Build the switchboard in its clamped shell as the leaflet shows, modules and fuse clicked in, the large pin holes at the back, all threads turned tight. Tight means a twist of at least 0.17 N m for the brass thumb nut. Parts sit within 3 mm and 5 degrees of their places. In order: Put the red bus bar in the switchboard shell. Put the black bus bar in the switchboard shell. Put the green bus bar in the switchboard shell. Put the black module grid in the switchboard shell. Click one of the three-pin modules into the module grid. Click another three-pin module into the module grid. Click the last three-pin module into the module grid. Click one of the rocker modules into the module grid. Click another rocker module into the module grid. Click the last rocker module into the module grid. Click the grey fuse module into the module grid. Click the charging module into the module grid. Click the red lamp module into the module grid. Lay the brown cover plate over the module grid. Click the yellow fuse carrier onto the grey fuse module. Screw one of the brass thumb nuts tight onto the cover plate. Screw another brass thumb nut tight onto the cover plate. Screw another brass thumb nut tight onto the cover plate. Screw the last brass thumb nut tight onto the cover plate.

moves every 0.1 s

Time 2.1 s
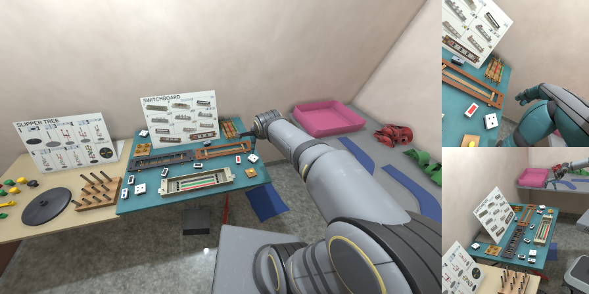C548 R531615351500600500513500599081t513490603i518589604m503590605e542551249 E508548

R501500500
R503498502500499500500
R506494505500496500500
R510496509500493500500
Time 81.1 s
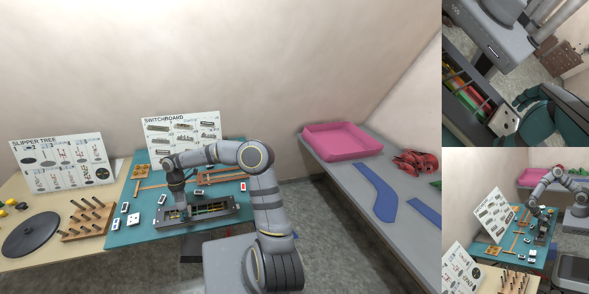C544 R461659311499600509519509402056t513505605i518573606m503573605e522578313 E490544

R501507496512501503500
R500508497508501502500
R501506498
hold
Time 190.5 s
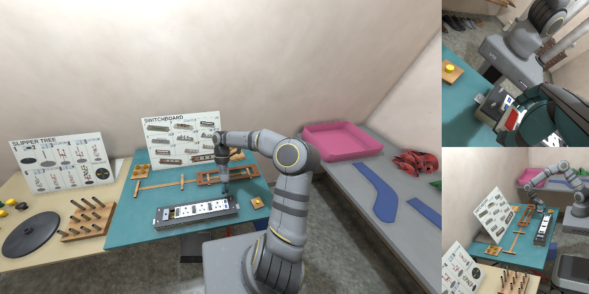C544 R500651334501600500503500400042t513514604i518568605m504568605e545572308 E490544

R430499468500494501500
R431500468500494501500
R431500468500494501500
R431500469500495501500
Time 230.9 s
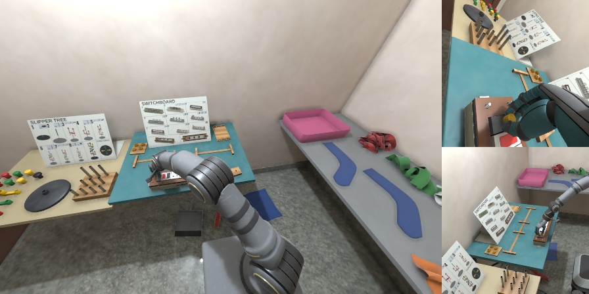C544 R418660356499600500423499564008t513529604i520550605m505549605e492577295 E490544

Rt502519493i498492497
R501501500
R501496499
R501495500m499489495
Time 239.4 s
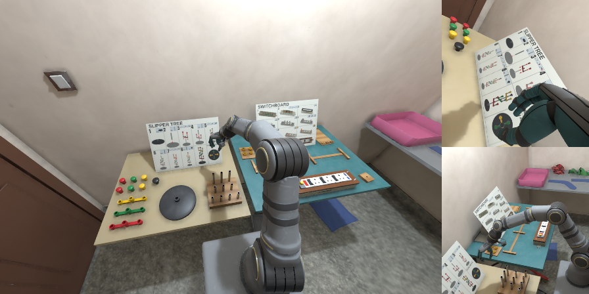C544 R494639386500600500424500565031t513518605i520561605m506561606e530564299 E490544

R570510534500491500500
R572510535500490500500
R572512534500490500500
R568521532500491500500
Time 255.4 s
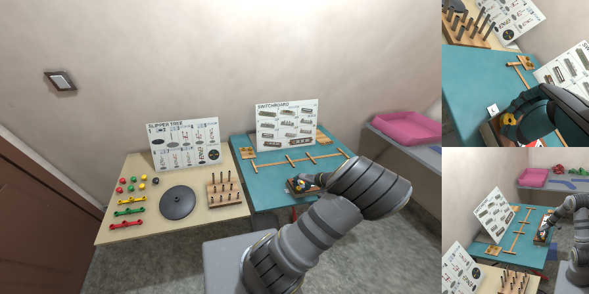C544 R591661339500600499458501591017t512524604i521553605m505554605e561562281 E490544

R500500500500539499500
Ri498494498m500493497
R500499500500501500500t501508498i499497499m500496499
R500498501500483500500t500499500i500499500m500499500
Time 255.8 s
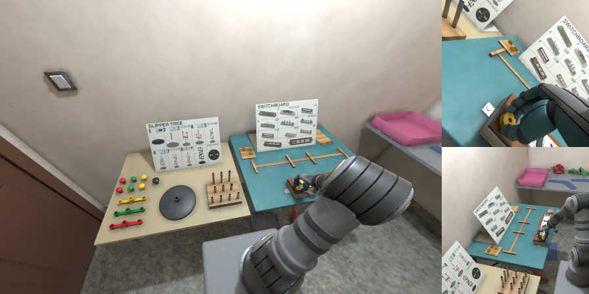C544 R591660339500600499479501598018t512524604i520554605m505555606e556559278 E490544

R500498501500465500500i500501500m500501500
R500499501500448501500t500498500i500501500m500501500
R500500500500437501500t500499500i500502500m500502500
R501500500499431501500t499498500i500503500m500503500
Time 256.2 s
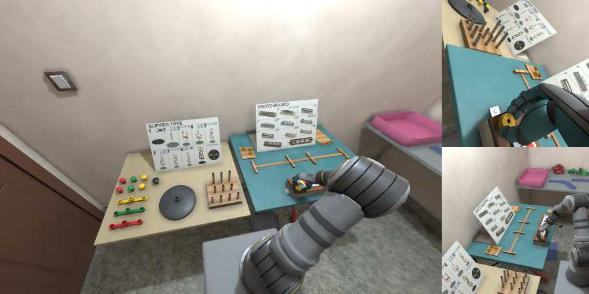C544 R591660339500600499427501569022t513521605i520556605m505556606e563564283 E490544

R500500500499429501500t499497500m500503500
R500500500499429501500
R500501500499434501500t500507500i500496501m501494500
R501501500500445501500t500507499i500496500m501494499
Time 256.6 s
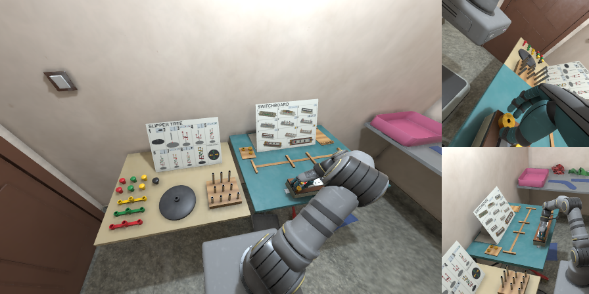C544 R591660339500600499400500495022t512522605i520556606m505556606e571574292 E490544

R501501500500461500500t500507500i500495500m500494500
R500501500500478500500t500502499i499497499m500498499
R500501500499498500500t501508498i499495499m500495498
R500501500499516500500t501514496i498492498m500493497
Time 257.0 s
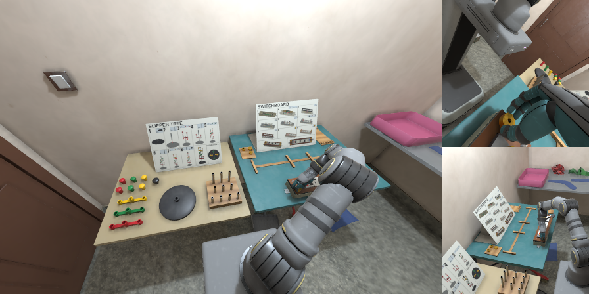C544 R591660339500600499404500473019t513523605i520554606m506554605e572578296 E490544

R500501500500535499500t501518494i499491497m499492496
R500500500500552499500
R500500500500563499500t503517495
R500500501500569500500
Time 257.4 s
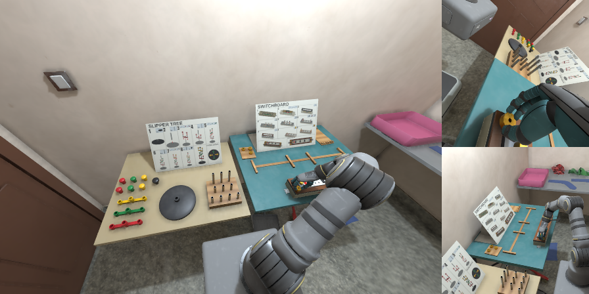C544 R591661339501600499405501532017t511524604i521553605m505553605e570572290 E490544

R500500501501571500500m500493498
R500500501501571499500
R500499500500565499500
R500500500500555500500
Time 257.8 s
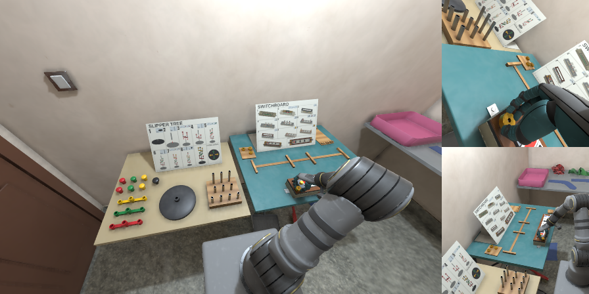C544 R591660339500600499457501590017t512524604i521553605m505552605e561562281 E490544

R500500499500539500500
R500500500500521500500
R500500500
hold
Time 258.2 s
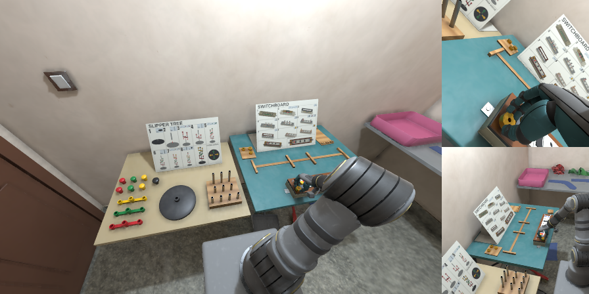C544 R591660339500600499482501598016t511525604i521554605m505553605e556559278 E490544

hold
R500499501500488500500t503513496i498493498m500495498
R500498501500474500500t501504499i499498499m500498499
R500499501500456500500t500499500i500501500m500501500
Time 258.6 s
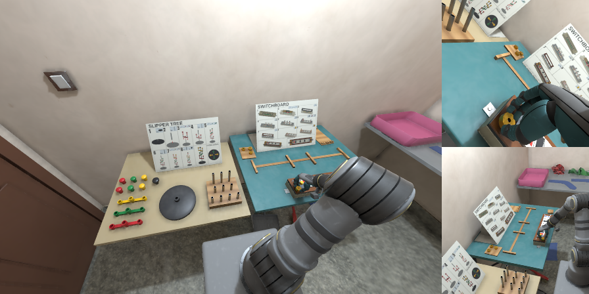C544 R591660339500600499465501594018t513524605i521555605m504553605e558560279 E490544

R499499501500442500500t499499500i500501500m500502500
R500499500500434501500t499499500i500502500m500503500
R500500500499430501500t499498500i500503500m500503500
R500501500499429501500t499497500i501504500m500504500
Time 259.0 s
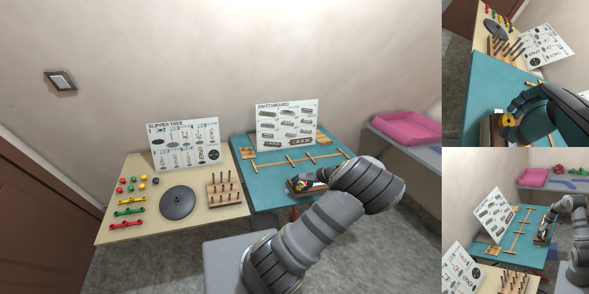C544 R591660339501600499410501543023t512521605i521557605m504556605e567568286 E490544

R500501500499431501500t501501500i499497500m501497500
R500501500499441501500i499495500m501495500
R500501500499454501500
R500501501500471500500i500495500m500500499
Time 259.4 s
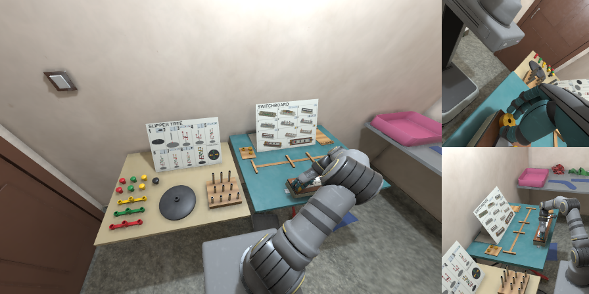C544 R591660339500600499402500478020t513521605i520554606m505554606e572577294 E490544

R500501501500488500500t500505499i500499500m500498499
R500500500500507500500t500511497i499496498m500495498
R500500500500525500500t501517495i498493497m500492497
R500500500500543499500t501517495i498492497m500492497
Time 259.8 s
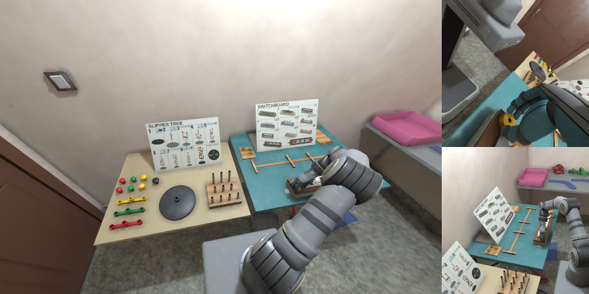C544 R591661339500600499401500488018t512524604i520554605m506554605e572577294 E490544

R500500500500558499500t502515496i499493498
R500499500500567499500t502516495i499492498
R500499500500571500500
R500499500500571500500t503516495
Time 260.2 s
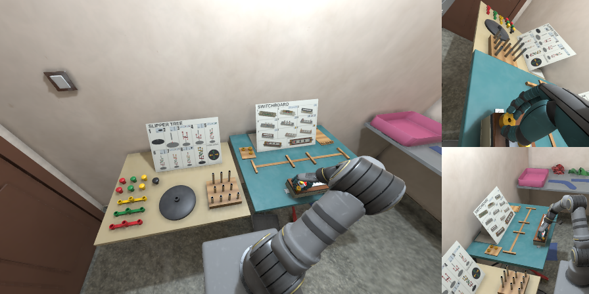C544 R591661339500600499420501560017t512524604i520553605m506553605e568568286 E490544

R500499500500570499500
R500499500500560499500
R500500500500547499500
R500500500500529500500
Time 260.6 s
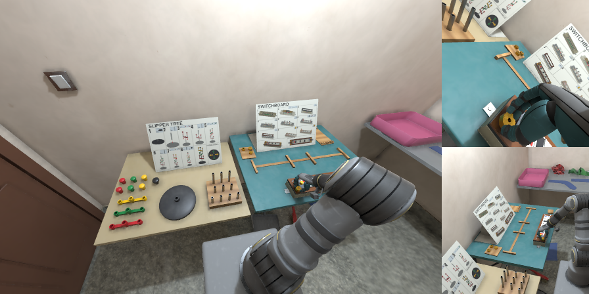C544 R591661339500600499475501597017t512524604i520553605m506553605e558560279 E490544

R500499500500512500500t502512497i499494498m499494498
R500499500500493500500t501504499i500498499m500498499
R500498500500475500500t500499500i500501500m500501500
R500498501500457500500t500498500i500501500
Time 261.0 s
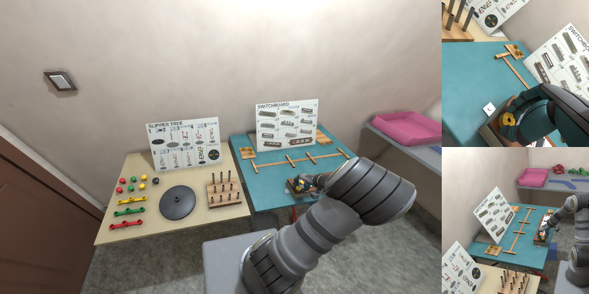C544 R591660339500600499466501594020t513523604i521555605m506554605e558560278 E490544

R499499501500442501500t499498500i500501500m500502500
R500500500500433501500t500497500i500502500m500503500
R500501499499430501500t500497500i500503500m500504500
R501500499499430501500t500497500m500502500
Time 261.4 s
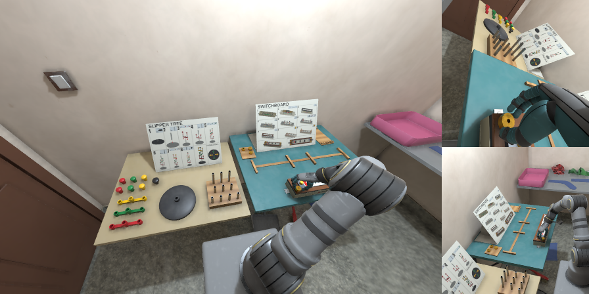C544 R591660339501600499410501543025t512520604i521557605m506558605e568568285 E490544

R500500500499431501500t500504500i499496500m500497500
R500501501499441501500t500506500m500495500
R500501501499453501500i500495500m500495500
R500501501500471500500t500505500i500499500m499500500
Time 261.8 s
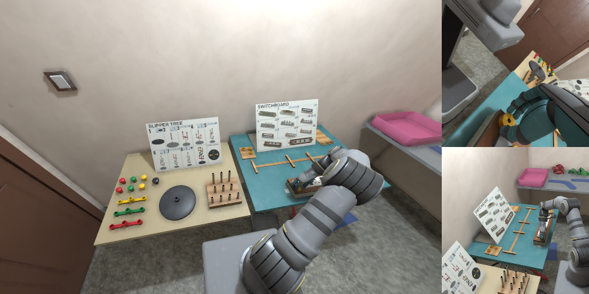C544 R591660339500600499402500478020t513523605i520554606m506555606e572577294 E490544

R500501500500488500500t500505499i500497499m500498499
R500501500500508500500t500511497i499494498m500495498
R499501500500525500500t501516495i498491497m500492497
R499501500500543499500
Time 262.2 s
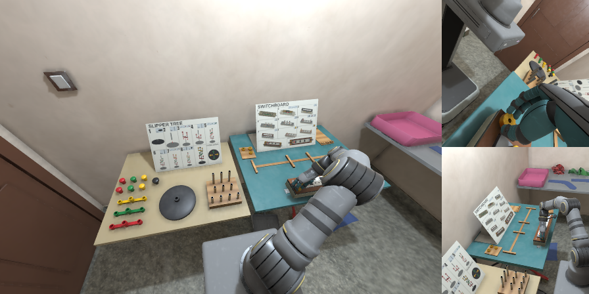C544 R591660339500600499401500489017t512524604i520553605m506554605e572577294 E490544

R499500501500557499500t501516495i498491498m499491497
R500500501500567499500
R500500501500570500500
R500501501500571500500
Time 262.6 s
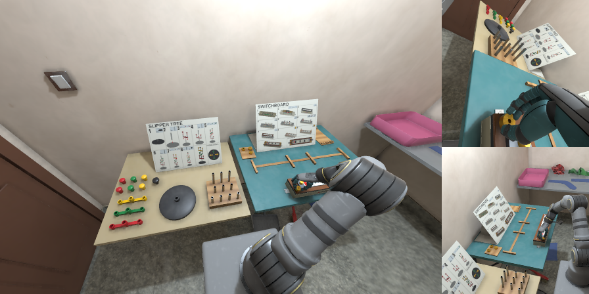C544 R591660339500600499420501561017t512524604i520552606m505553605e568568286 E490544

R501501501501569500500
R501501501500560499500
R501501500500547499500
R501501500500529499500
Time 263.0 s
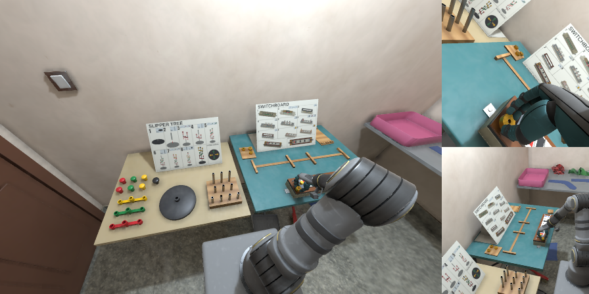C544 R591660339500600499476501597016t512524604i520552606m505553605e558560278 E490544

hold
hold
hold
R501501500500499500500
hold
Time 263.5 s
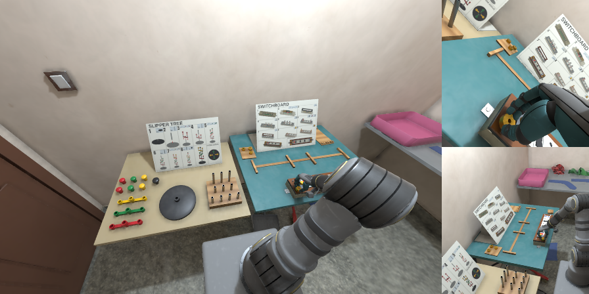C544 R591660339500600499484501599016t512525604i520552606m505554605e556559277 E490544

R501501501500492500500t501508498i500496499m500496499
R501500501500479500500t500499500i500499500m500499500
R501500501500462500500i500501500m500501500
R501500501500446500500t499499500i499502500m500502500
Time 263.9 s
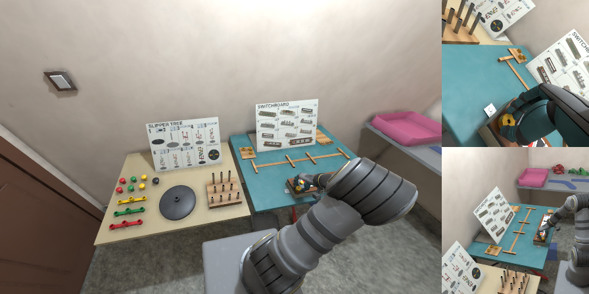C544 R591660339500600499458501591020t513522605i520554606m505554606e559560279 E490544

R501500500500436501500t499499500i499502500m500503500
R501500500499430501500t499498500i500503500m500503500
R500500500499429501500t500496500i500504500m500504500
R500500500499428501500
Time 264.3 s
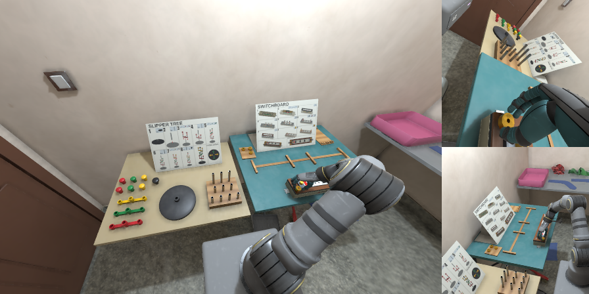C544 R591660339500600499406500533026t512520605i520558606m505558606e569569286 E490544

R500501500499434501500t501506500i501493500m500494500
R501501500499444501500t501506500i501492499m500494499
R500501500499460500500t500506500i500492499m500494499
R500501500500477500500t500502499m500498499
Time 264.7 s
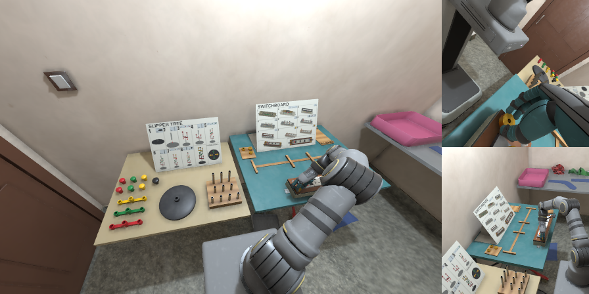C544 R591660339500600499404500472019t513523605i521553606m505555606e573578295 E490544

R500501500500497500500t500508498i499494499m500496499
R500501501500517500500t500514496i498492498m500493498
R500500501500536499500t501517495i498490497m500492497e496487488
R500500501500552499500
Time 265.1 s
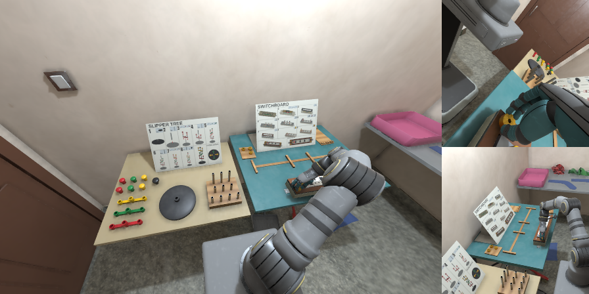C544 R591660339500600499400500493017t513524604i520552606m505554605e572577294 E490544

R500500501500564499500t501516495
R500500501500569500500
R501500501500571500500
R501500501500571499500
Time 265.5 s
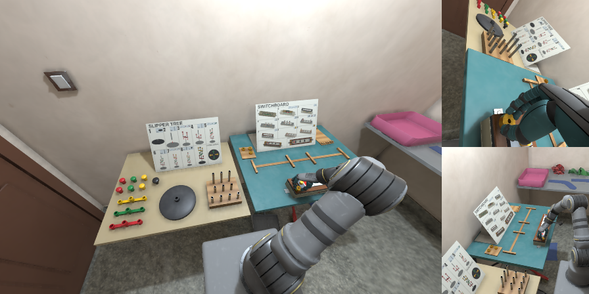C544 R591660339500600499426501567016t513524604i520552606m505554605e567567285 E490544

R501500501500566499500
R501501500500556499500
R501501500501539499500
R501501500500522500500
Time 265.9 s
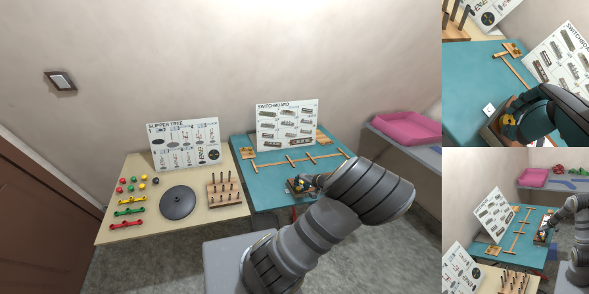C544 R591660339500600499479501598016t513524604i520552606m505554605e557559278 E490544

R501500500500502500500t500508498i499495499m500496499
R501499500500483500500t501500500i500499500m500499500
R501499500500463500500t500499500i500501500m500501500
R501500501500446501500t500498500i500501500m500501500
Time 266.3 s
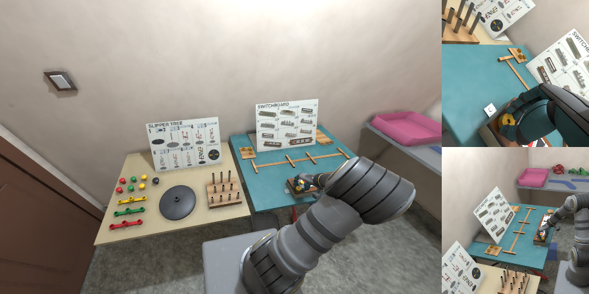C544 R591660339500600499458501591019t514523605i521553606m505555606e559560279 E490544

R501500500500436501500t499498500i500502500m500502500
R500501500500431501500t499497500i500502500m500503500
R500501499499429501500t499496500i499507499m500504500
R500500500499429501500t500498500
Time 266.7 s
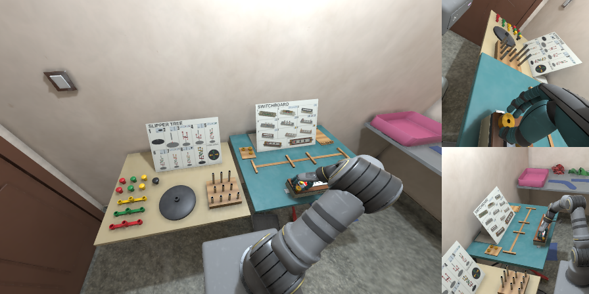C544 R591660339500600499405501532026t513519605i520558606m505558606e569569287 E490544

R500500500499434501500t500506500i500492499m500494500
R500501501499444501500t500506500i500493500m500494500
R500501500499460500500t500506500m500494500
R500501500500478500500t500501500i499497499m500498499
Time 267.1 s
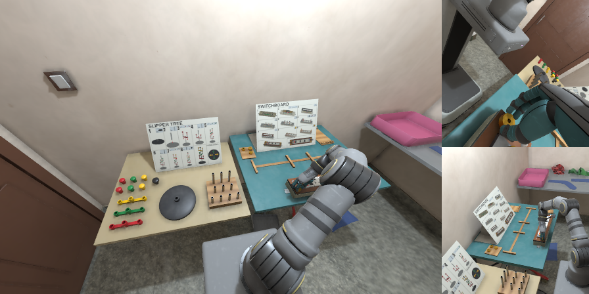C544 R591660339500600499404500471019t514523605i520554606m505555606e572578295 E490544

R500501500500498500500t500507498i499494498m500495498
R500501501500517500500t500513496i499492498m500493497
R500500501500536499500t500517494i499491497m500491496
R500500501500553499500t500511497i499494498m500494497
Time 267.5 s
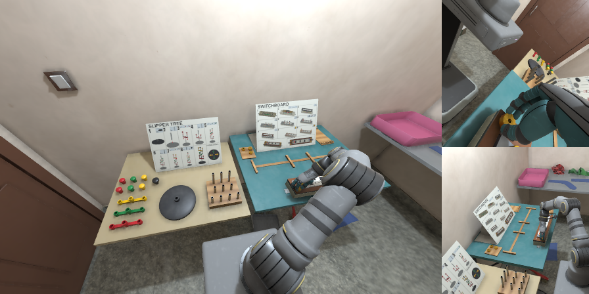C544 R591661339500600499400500493017t513524604i521552606m506554606e572577294 E490544

R500500501500564499500t500512497i498493498m499492497
R500500501500569500500m499493497
R500500501500571500500t500514496
R501500501501571499500t501516495i499492497m500492497
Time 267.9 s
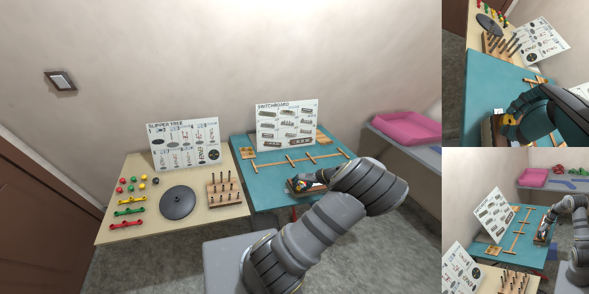C544 R591661339500600499426501567017t513524604i520552606m505554605e567567285 E490544

R501500501500565499500
R501500500500555499500
R501500500500539500500
R501500500500522500500
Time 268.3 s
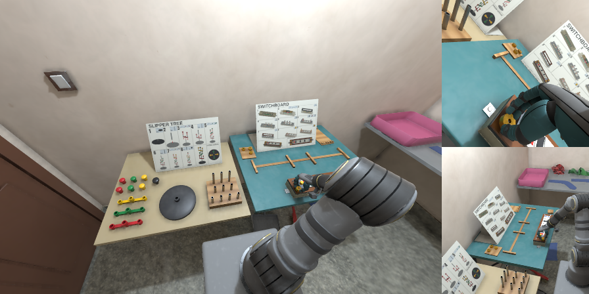C544 R591660339500600499478501598016t513524604i521552605m506554606e558560278 E490544

R501500500t500513496i498494498
Rt500512496m499493497
Rt501513496m499492497
Rt501515496i499492498
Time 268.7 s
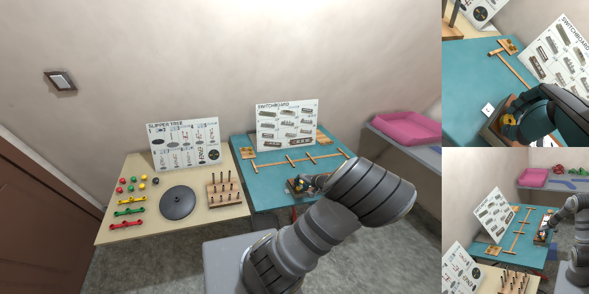C544 R591660339500600498483501599017t513524604i520552605m505554606e556559277 E490544

R501500500500497499500t501512496i499494498m500493497
R501499500500486500500t500504499i500498499m500498499
R501499501500471500500t500499500i500501500m500501500
R501499501500454501500t499498500i500501500m500501500
